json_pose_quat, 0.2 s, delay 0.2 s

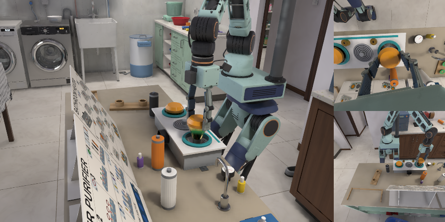R 395 376 967, 0 0 -100, -22 98 0, 71. Base. Camera 753 1117 1361, -29 -86 -41, -95 31 2
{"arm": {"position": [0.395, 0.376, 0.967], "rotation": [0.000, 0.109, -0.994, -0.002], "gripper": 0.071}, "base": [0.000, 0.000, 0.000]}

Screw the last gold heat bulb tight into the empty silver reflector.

{"arm": {"position": [0.394, 0.375, 0.960], "rotation": [0.000, 0.108, -0.994, -0.003], "gripper": 0.066}}
